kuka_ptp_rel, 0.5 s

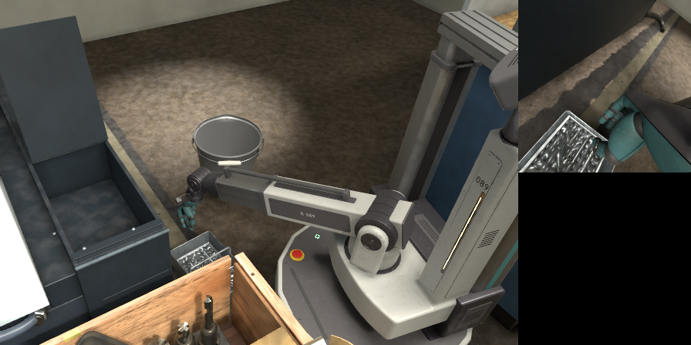R joints 51 74 154 3 -60 19, 480 -481 155, -3 42 -91, 35 -85 -40, 26, tips 15 27 122, 21 68 123, 4 68 123, -12 69 120, -28 71 108. Torso joints 51. Camera 708 667 1455, -30 -69 -66, -94 34 6

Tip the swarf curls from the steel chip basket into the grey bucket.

PTP_REL {A1 0.15, A2 -1.76, A3 6.4, A4 0.15, A5 1.52, A6 -0.27}
GRIP(26.5)
